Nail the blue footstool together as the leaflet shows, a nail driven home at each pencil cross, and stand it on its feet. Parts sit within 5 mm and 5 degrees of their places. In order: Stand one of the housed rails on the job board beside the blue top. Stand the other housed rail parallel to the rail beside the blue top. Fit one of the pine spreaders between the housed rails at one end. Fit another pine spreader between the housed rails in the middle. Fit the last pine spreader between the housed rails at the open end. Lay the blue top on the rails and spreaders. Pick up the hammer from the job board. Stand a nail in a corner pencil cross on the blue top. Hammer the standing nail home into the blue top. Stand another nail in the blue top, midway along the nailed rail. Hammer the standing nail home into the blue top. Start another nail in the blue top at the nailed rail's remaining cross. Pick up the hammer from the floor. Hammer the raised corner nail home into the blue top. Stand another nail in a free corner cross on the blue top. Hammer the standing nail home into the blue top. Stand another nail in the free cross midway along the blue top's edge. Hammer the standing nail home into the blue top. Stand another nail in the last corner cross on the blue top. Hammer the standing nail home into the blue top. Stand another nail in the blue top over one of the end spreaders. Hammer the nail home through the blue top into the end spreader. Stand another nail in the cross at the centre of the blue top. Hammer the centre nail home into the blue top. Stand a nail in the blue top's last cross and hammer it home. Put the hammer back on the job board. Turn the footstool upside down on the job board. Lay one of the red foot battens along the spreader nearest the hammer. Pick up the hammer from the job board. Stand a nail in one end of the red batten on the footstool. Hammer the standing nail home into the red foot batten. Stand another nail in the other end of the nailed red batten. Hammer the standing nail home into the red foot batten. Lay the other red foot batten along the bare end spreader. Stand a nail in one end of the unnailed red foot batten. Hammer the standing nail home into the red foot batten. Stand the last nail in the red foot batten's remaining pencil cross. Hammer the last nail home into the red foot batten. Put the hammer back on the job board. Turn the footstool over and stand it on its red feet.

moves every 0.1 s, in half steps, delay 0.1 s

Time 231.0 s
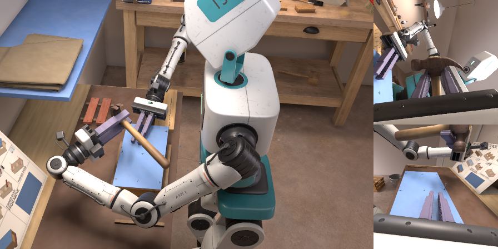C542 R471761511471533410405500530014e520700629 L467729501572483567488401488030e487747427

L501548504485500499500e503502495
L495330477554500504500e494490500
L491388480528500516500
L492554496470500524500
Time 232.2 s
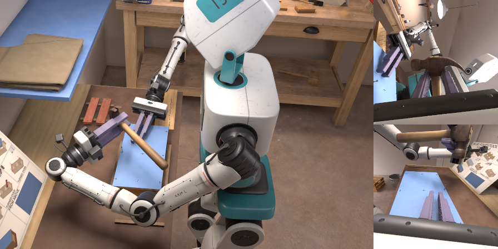C542 R470761511471533410405500531014e520700629 L466718500572471563484405474031e487747430

L505642517453500498500e509506481
L510732526422500500500e508504479
L503550503485500499500e502502493
L493358483543500503500e494494508
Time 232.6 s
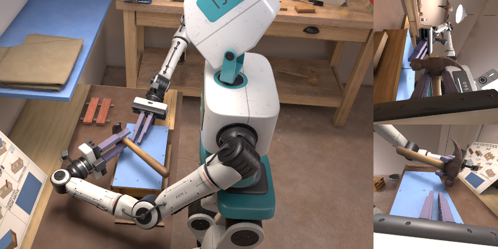C542 R471761511471533410405500531014e520700629 L467741502571486569482402498030e488748427

L495470497507500502500e498498501
L509656516446500502500e504502492
L503542501490500495500e506508498
L493360483546500500500e494496508
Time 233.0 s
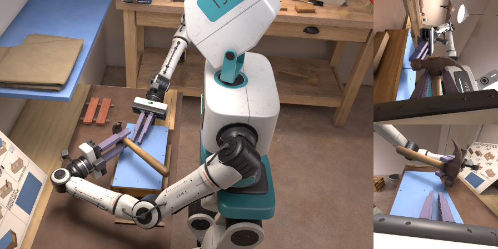C542 R471761511471533410405500531014e520700629 L467741502571487569483401500030e488748428

L496470499509500501500e497498499
L509656516446500500500e501502491
L502544499487500498500e503504497
L492364482544500501500e495496510
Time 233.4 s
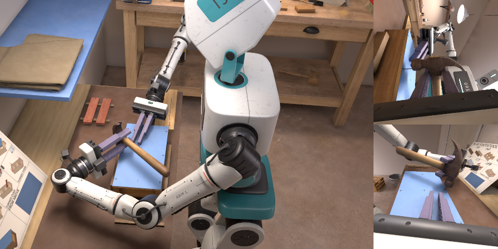C542 R471761511471533410405500531014e520700629 L467741502571488569483401500030e488748427

L495472497508500499500e498500501
L509658516446500500500e501502489
L503540501487500498500e503504495
L490348480547500504500e491492511
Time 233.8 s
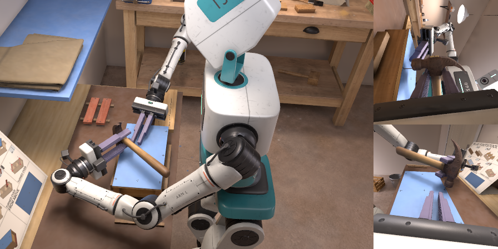C542 R471761511471533410405500531014e520700629 L467742502571489569483401501030e488748427

L488390483531502518500e483480499
L498538494473500534500e480470477
L497578497466498524500e491484478
L495530497e498494492
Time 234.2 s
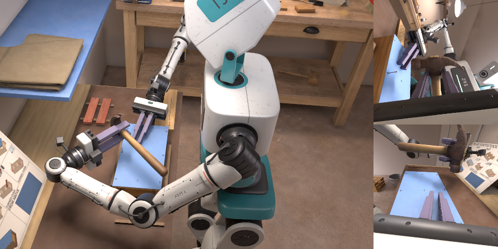C542 R470761511471533410405500530014e520700629 L466736500573499568499400499031e485744425

Le499498498
hold
L500488500503500497500
L500436500522502478500
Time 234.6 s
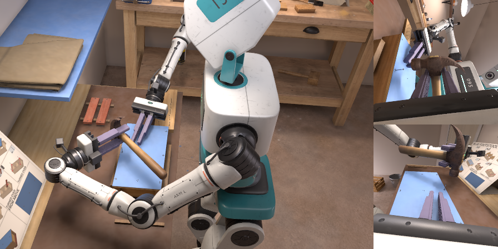C542 R470761511471533410405500530014e520700629 L466735500573499568499400499031e485743425

L499390498540504460500
L497416497530504469500
L498494501503502489500
L506644519453500498500
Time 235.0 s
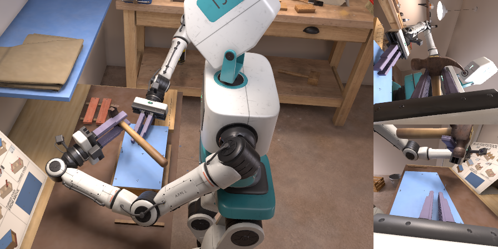C542 R470761511471533410405500531014e520700629 L465722500572474565480404483031e487746429

L513734527424500499500e511506482
L503548503485500499500
L493374483539498502500
L495476497506500500500
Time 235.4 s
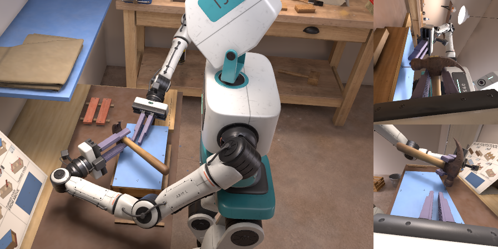C542 R470761511471533410405500530014e520700629 L466732501571479567479403492030e488747428

L509652516444502501500
L503536501487500498500e501500491
L490372482542498499500e496496499
L492474496510500499500e499500498
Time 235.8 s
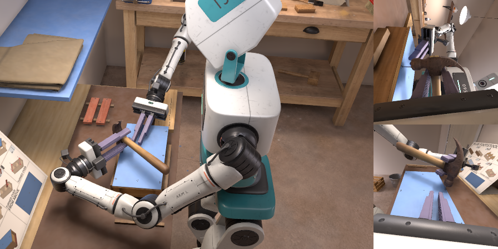C542 R470761511471532410405500530014e520700629 L466732501571480568479402493030e488747428

L512652517448502502500e501500496
L504538501489500497500e503504497
L492372482542500499500e500498506
L495476497508500499500e500502500
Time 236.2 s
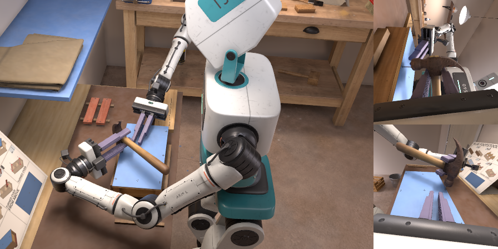C542 R470761511471533410405500530014e520700629 L466732501571480567479402493030e488747428

L510654518446500500500e502502493
L503538501489500497500e503504497
L492372482544500499500e498498507
L495476497510500499500e500502500
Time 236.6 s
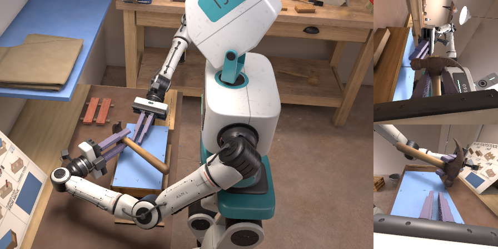C542 R470761511471532410405500530014e520700629 L466732501571480567479402493030e488747428

L509654516446500500500e500500494
L503538501487500498500e503504497
L492372482542500499500e498498507
L495476497510500499500e500502500
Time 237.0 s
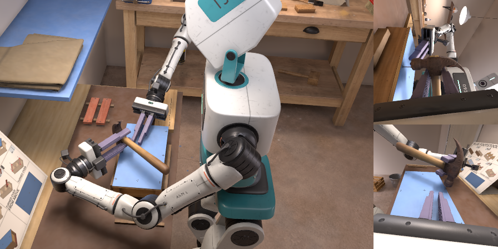C542 R470761511471533410405500530014e520700629 L466732501571480568479402493030e488747428

L509654516446502500500e500498494
L503540501487500498500e503504497
L492372482542500499500e500498506
L494476495508500499500e500502500
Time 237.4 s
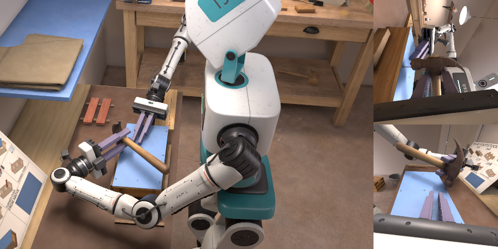C542 R470761511471533410405500530014e520700629 L466732501571480567479402493030e488747428

L509654516446500500500e502502493
L503540501489500497500e503504497
L490358480547500504500e494494508
L490392482536502522500e487484498
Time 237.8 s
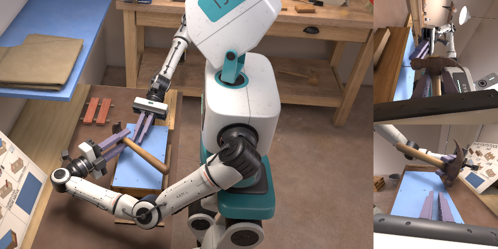C542 R470761511471533410405500530014e520700629 L466731501571480567480402491030e488747428

L504532492486500540500e483472474
L503574497476498529500e493484473
L497530499e496492489
L499502503499500503500
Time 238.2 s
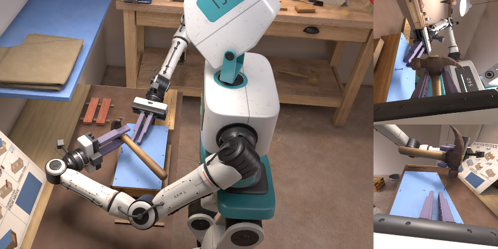C542 R470761511471533410405500531014e520700629 L466737500573499568500400499030e486743424

hold
L499486498506500505500
L500420500535500531500
L501356502566500561500
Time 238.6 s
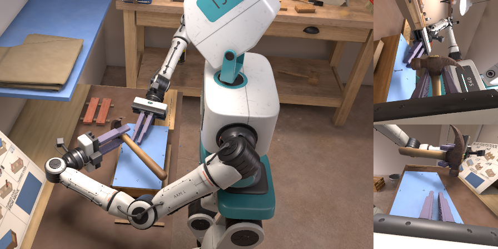C542 R470761511471533410405500530014e520700629 L466730500573499568510401489030e485742424

L501354502579500578500
L500388500583500576500e478466509
L497412499584500574500e482472510
L497426499576500568500e486480521
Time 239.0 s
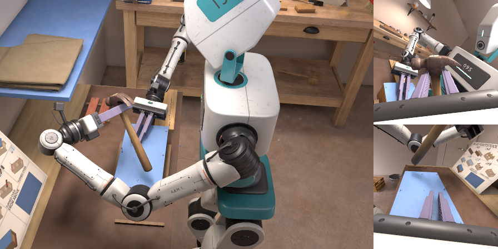C542 R470761511471533410405500531014e520700629 L466704500573500568558446439030e480735427

L501454502547500544500e491488518
L501486502517500514510
L498500501
hold
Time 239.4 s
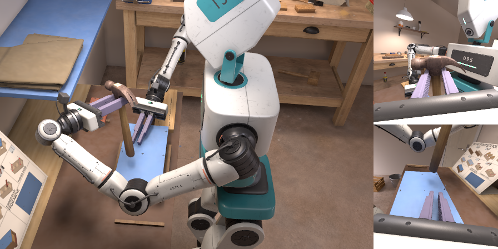C542 R470761511471533410405500530014e520700629 L466699500573500568566473430030e479734430

hold
L500498500500500500460
L500498500500500500460
hold
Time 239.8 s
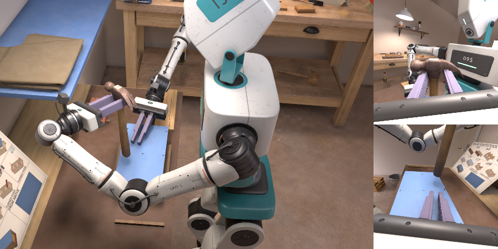C542 R470761511471533410405500530014e520700629 L466699500573500568566472430041e479734430

hold
hold
hold
L498504501494500495500
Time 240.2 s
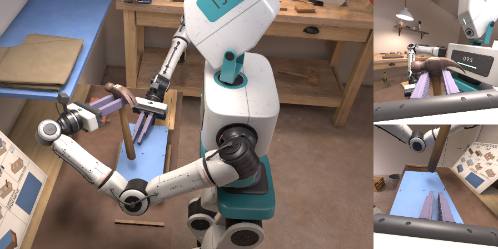C542 R470761511471533410405500530014e520700629 L466699500573500568566472430032e479734430

L498532501466500467500
L500562500434500437500
L499582498421500424500
L497596499419500425500
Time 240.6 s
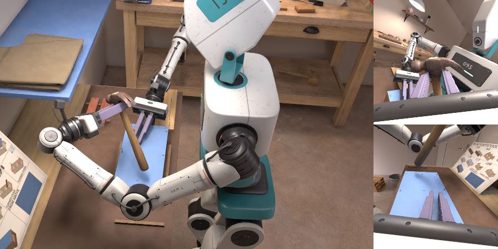C542 R470761511471533410405500530014e520700629 L466710500573500568545425452032e481737425

L498630501417500424500
L500650500423500430500
L501604497453500456500e511516494
L500534500e501500496
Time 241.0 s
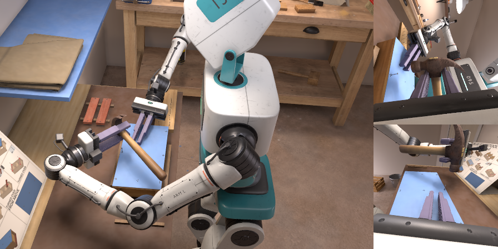C542 R470761511471533410405500530014e520700629 L466737500573499568500400499032e485742423

L501500502498500501500
hold
L497488499503500497500
L494434500526502483500
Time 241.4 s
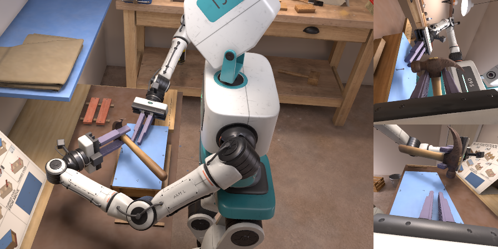C542 R470761511471533410405500530014e520700629 L466737500573499568499400499032e485742422

L491388499548504472500
L493416498536502480500
L499494503506500492500
L507642521453500498500e506504492
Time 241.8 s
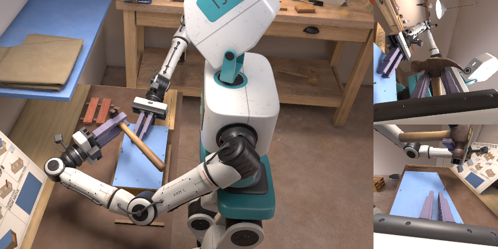C542 R470761511471533410405500531014e520700629 L465723500572475565486403478032e485744427

L511732528422500500500e504504492
L501548504485500499500e503502495
L493372483540500502500e497496499
L494476495506500500500e501500496
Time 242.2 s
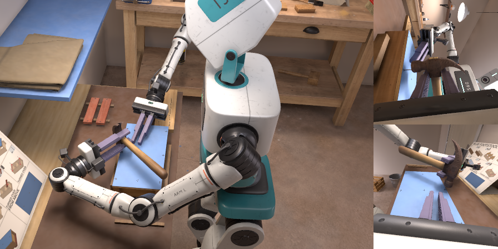C542 R470761511471532410405500530014e520700629 L465733502572481567485402488032e486744427

L509654516444500503500e501500497
L503538501487500498500e503504497
L493370483542500499500e498498501
L495474497510500499500e501502497
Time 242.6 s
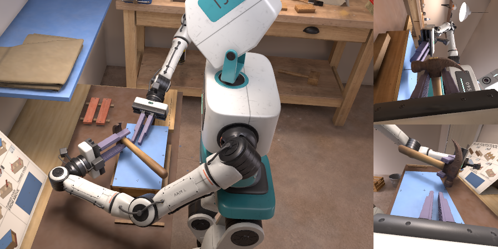C542 R470761511471533410405500530014e520700629 L465733502572482567486402489032e486744427

L511654515448500500500e501502497
L503540501489500497500
L490370482542500499500
L495474497508500499500
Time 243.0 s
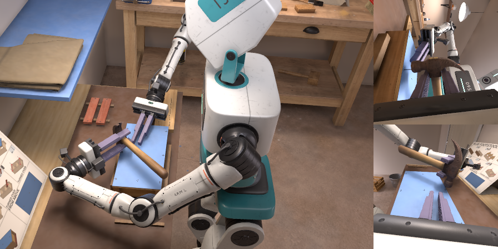C542 R470761511471533410405500530014e520700629 L465733502572482567486402489032e486745427

L511656515446502500500e501498497
L503540501489500497500e501500496
L490370482544500499500e498498501
L494474495510500499500e500502500
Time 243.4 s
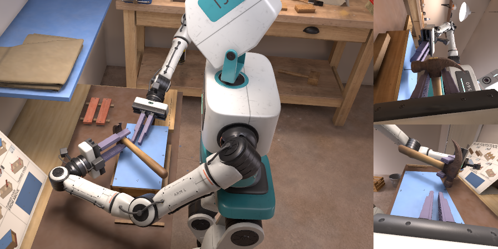C542 R470761511471533410405500530014e520700629 L465733501572482567485402488032e486745427

L511654515446500500500e501502497
L503538503487500498500e503502497
L491370484542500499500e499498503
L493474498510500499500e500502500
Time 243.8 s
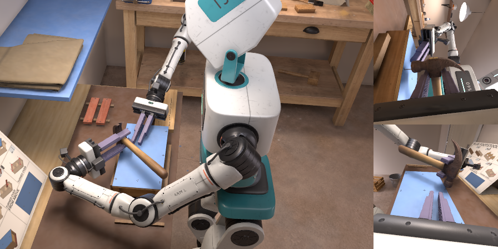C542 R470761511471533410405500530014e520700629 L465733502572482567486402489032e486744427

L511656515448500500500e502502499
L503540501489500497500e504504499
L492368482542500499500e498498501
L495474497508500499500e499502498
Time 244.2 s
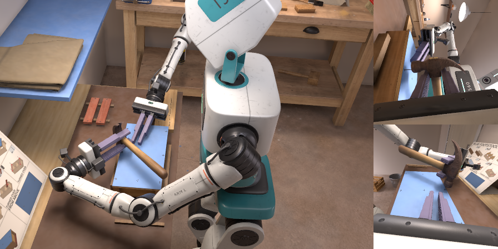C542 R470761511471532410405500530014e520700629 L465733502572482567485402489032e486745427

L511656515446502500500
L503540501489500497500
L492368482542500499500e497496499
L495474497508500499500e498496494
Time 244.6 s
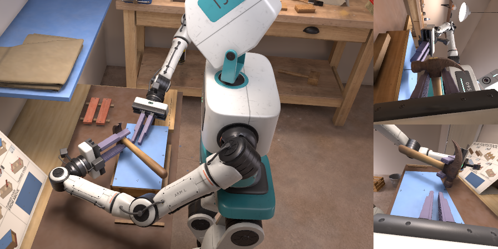C542 R470761511471533410405500530014e520700629 L465733501572482567485402489032e486745427

L509656516446500502500e499498498
L503542501489500497500e504504499
L492368482542500499500e498498501
L495474497508500499500e499502498
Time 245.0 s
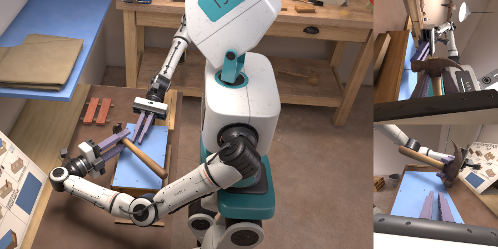C542 R470761511471533410405500530014e520700629 L465733501572482567485402489032e486745427

L509656516446500500500
L503542501489500497500
L492368482542500499500e496496501
L495474497508500499500e497496497
